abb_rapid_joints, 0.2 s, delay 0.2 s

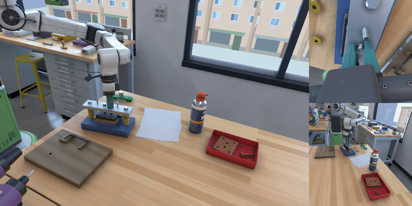R joints -58 74 94 98 -73 -89 -72, 778 44 128, 0 0 -100, 52 -85 0, 14. Torso joints 592. Base. Camera 1278 -690 667, -31 80 -51, 92 38 4
MoveAbsJ [-58.1,73.5,94.1,98.4,-73.3,-88.6,-72.4], vmax, fine, tool0;
g_MoveTo 14.4;
Set_torso [592.4];
Set_base [0.0,0.0,0.0];

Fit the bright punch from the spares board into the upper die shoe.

MoveAbsJ [-58.1,73.5,94.1,98.3,-73.3,-88.5,-72.3], vmax, fine, tool0;
g_MoveTo 32.4;
Set_base [-0.1,0.0,0.0];
